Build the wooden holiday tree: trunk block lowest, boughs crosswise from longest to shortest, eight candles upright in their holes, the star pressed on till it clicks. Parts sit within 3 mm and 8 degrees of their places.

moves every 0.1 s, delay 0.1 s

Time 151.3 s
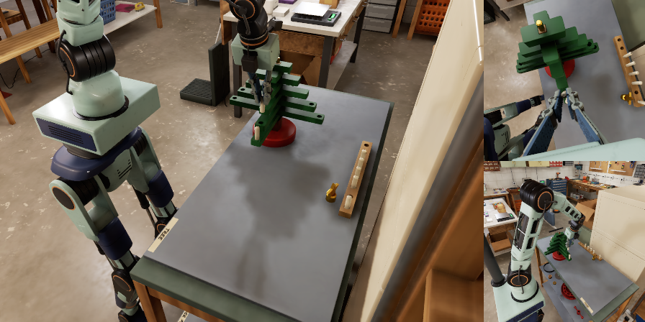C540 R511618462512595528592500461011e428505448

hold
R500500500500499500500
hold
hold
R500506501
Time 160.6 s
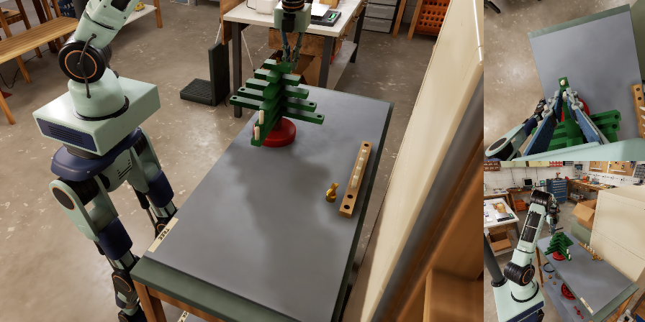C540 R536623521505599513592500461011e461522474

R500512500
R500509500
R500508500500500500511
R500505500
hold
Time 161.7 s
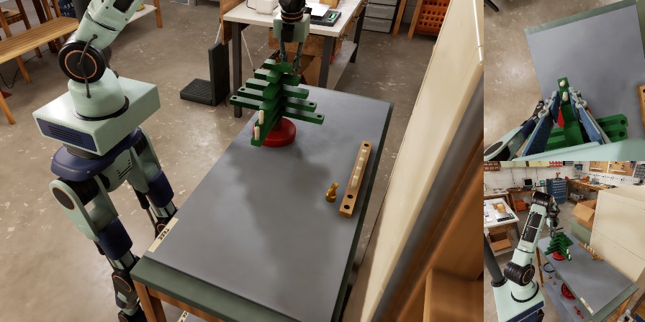C540 R537626521506599513592500461023e461522474

R518474480500513500500
R524481472500516500500
R527489469500518500500
R528499466500519500500
R527507465500519500500
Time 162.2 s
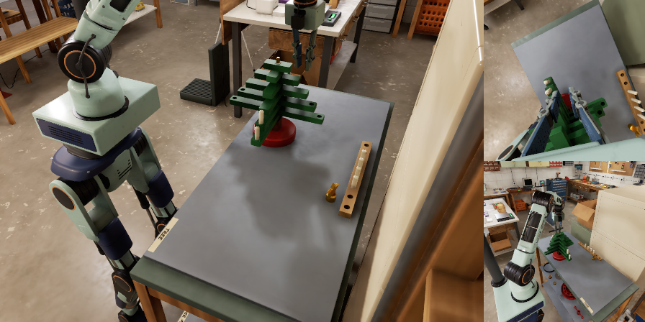C540 R548616508509599511578500438023e463524471

R526516463500519500500
R526521462500519500500
R526523462500519499500
R525522463500518499500
R524521462500519499500
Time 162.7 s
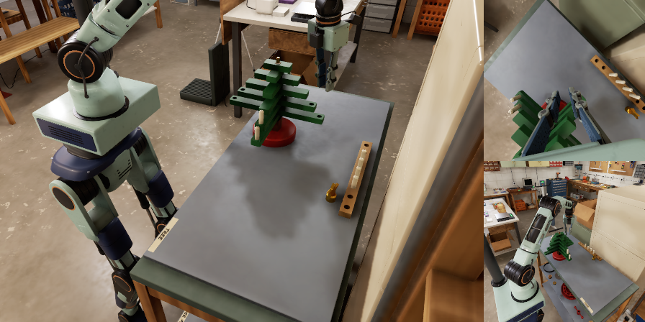C540 R562625488512599507552500414023e472533467

R523521463500519500500
R523520463500519500500
R522520463499519499500
R522519464499519499500
R521519465500518499500
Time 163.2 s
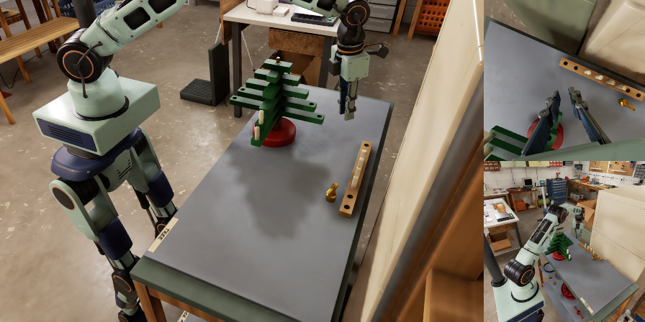C540 R574636468513599502518500402023e481547463

R520520468500516499500
R517520474500513499500
R513517483500509499500
R508513490499505500500
R504507495
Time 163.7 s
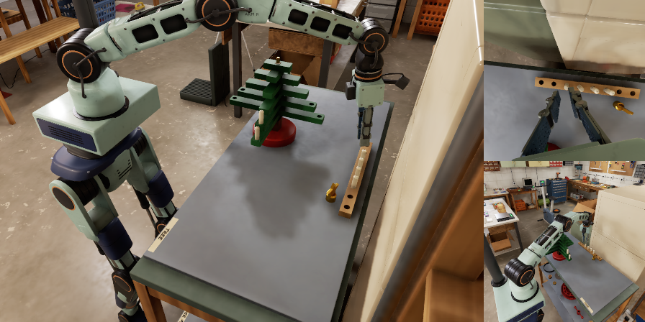C540 R583646454514599499494500400023e488562459

hold
R500499500500500499500
hold
hold
hold
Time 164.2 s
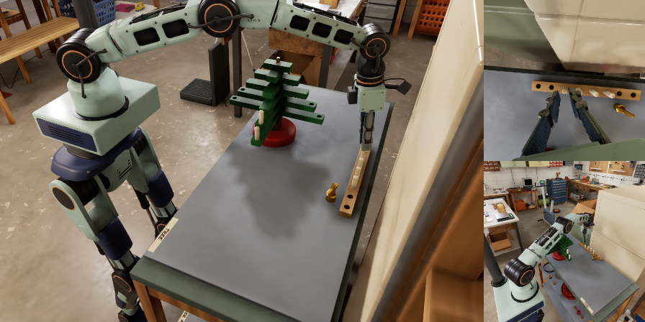C540 R584647454514599499493500400023e488562459

R501507500
R501513500
R500516500
R499515500
R500512500
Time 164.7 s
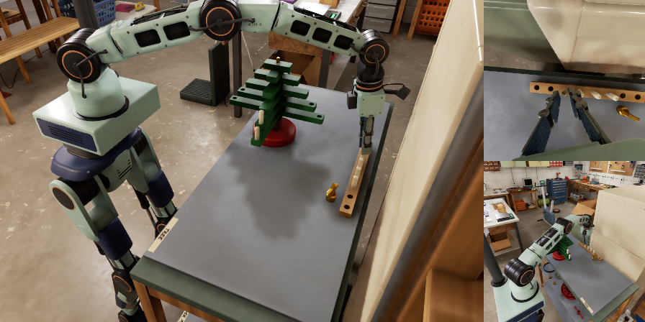C540 R584652454514599499493500400022e489565459

R501509500
R500505500
hold
hold
R500499500500501500486
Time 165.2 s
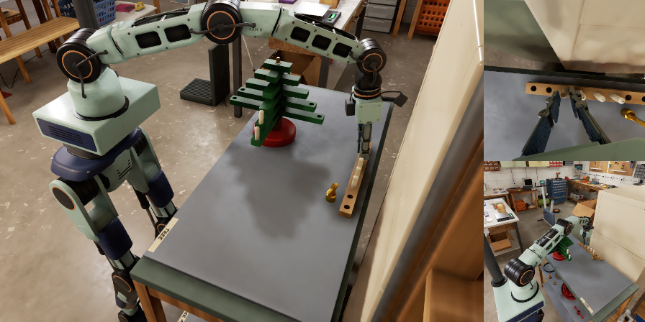C540 R584656454514599499493500400022e489566459

hold
hold
hold
R501499500
R500492500500500500496
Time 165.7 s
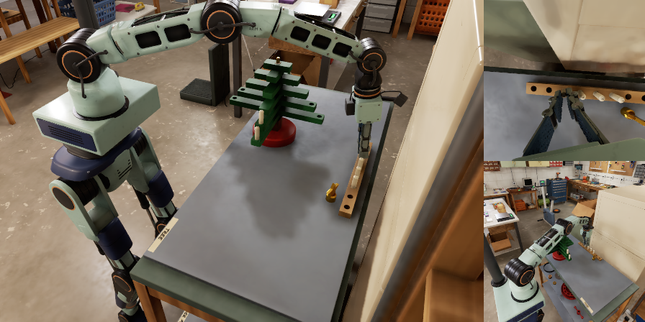C540 R584656454514599498492500400011e489566459

R498484501
R490475503
R482469506500501500500
R473464509500502500500
R467462511500502501500
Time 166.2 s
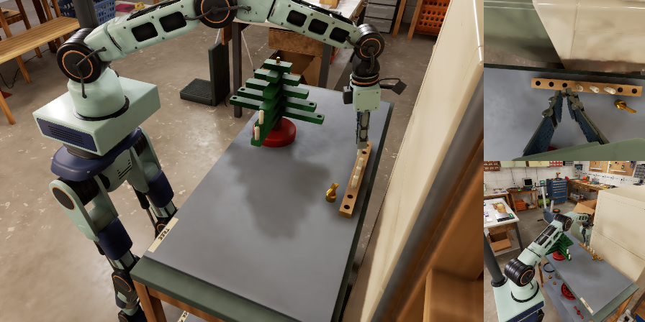C540 R579644455515599498491500400011e482548461

R465461512500502501500
R464461513500503501500
R464462514500503502500
R464463514500503502500
R464464514501503501500
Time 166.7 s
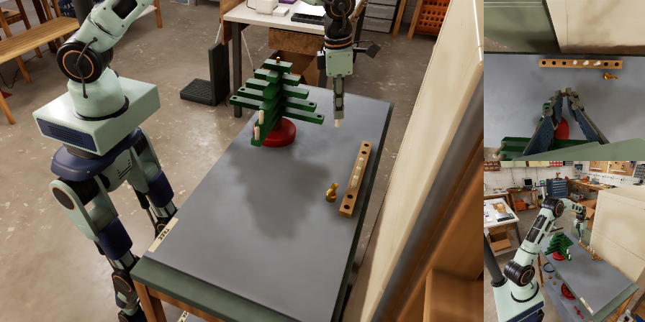C540 R560623462515599497486499401011e464524465

R462465515501503501500
R461465517500503502500
R462467519500504502500
R462468521500505501500
R461470521500504501500
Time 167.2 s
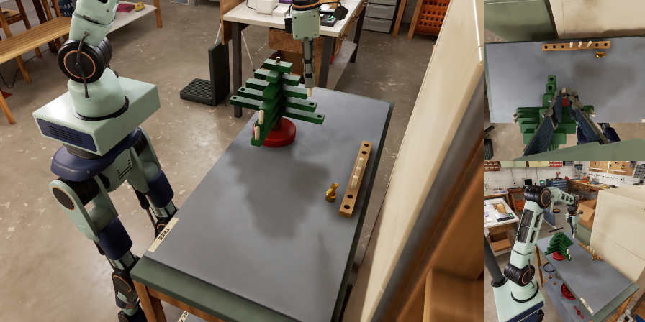C540 R539604471515599497479500402011e442509468

R461472523500504501500
R461475524500505502500
R459480527500506502500
R458488529500506501500
R459500530500505501500
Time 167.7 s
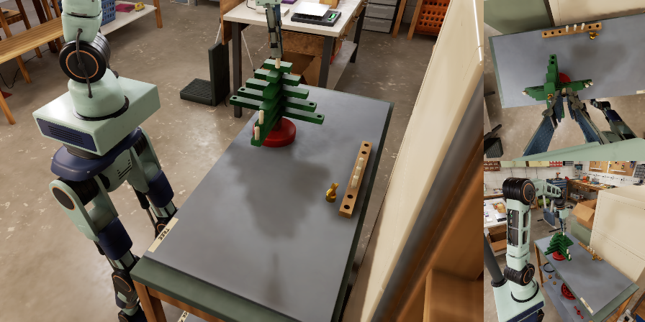C540 R517591484514599495470500405011e421502469

R461513529500504501500
R468527527501504501500
R472537525501503501500
R477542522500502501500
R480542519500502500500
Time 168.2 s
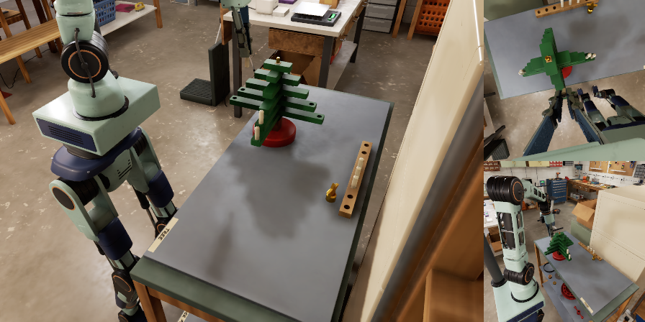C540 R498604498513599494463500407011e415501470

R483538516501502500500
R486533513
R492523508501501500500
R496515504
R499508501
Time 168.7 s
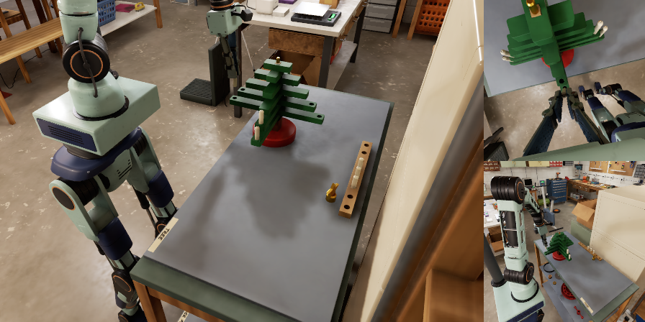C540 R491621505513599494460500408011e420502473

hold
R500500500
hold
hold
R500506500
R500512500499500500500
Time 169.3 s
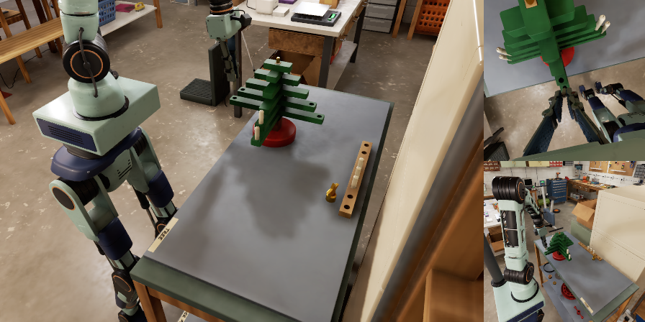C540 R491623505513599495461500408011e421502474

R500516501
R500517501
R500514500
R500511499
R500509500
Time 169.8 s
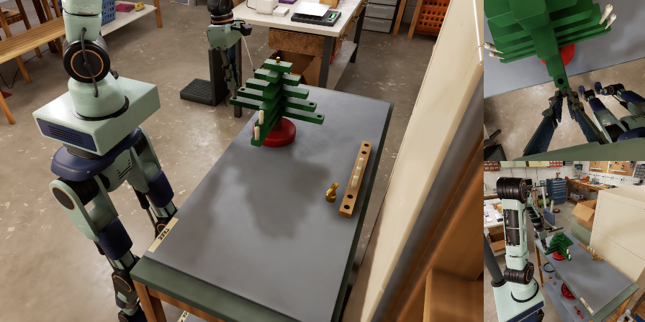C540 R491631506513599494460499408011e426504476

R500508500500500500511
R500505500
hold
hold
hold
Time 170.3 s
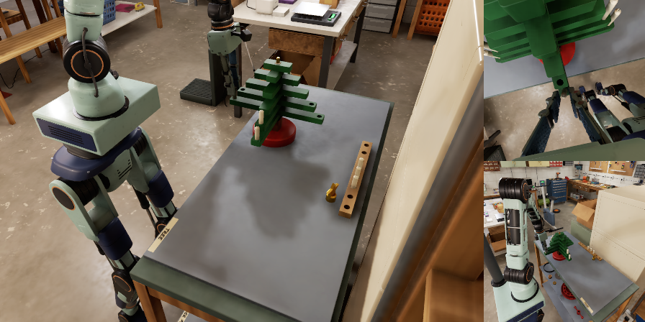C540 R491633506513599494460499408023e427504477

hold
R500490500
R501479498
R505470490
R511465481
R515462473
